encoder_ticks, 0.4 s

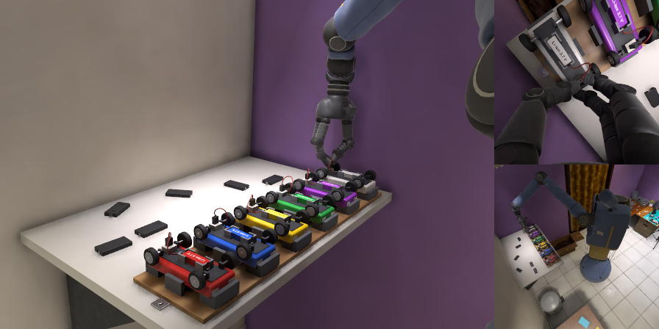R joints 27 129 -86 88 -39 44 54, 79 -1021 888, 5 15 -99, 97 23 8, 0, tips 0 -5 173, 15 17 179, -15 2 174. Torso joints 588. Base. Camera 356 109 1231, -4 -95 -31, -100 3 3
2350,3511,1072,3044,1608,2554,2664,0,0,-5,173,15,17,179,-15,2,174,588,0,0,2048

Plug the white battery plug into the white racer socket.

2309,3489,1095,3012,1575,2592,2670,0,0,20,157,15,-12,165,-15,-14,165,588,0,0,2048
